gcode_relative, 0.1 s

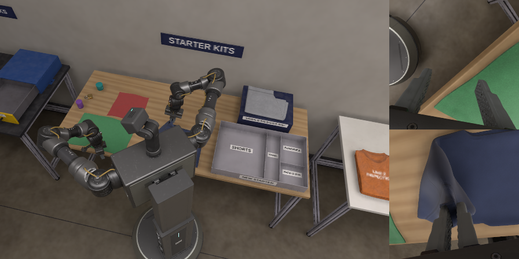R 428 -292 209, 9 10 -99, -67 -73 -13, 9. L 490 193 102, 7 -2 -100, 98 -17 7, 60. Base. Camera -574 224 1681, 48 -33 -81, -52 -85 5

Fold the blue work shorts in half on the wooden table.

T1 G91 G1 X-0.6 Y0.1 Z-0.2 A0.0 B0.0 C0.0 S5.8
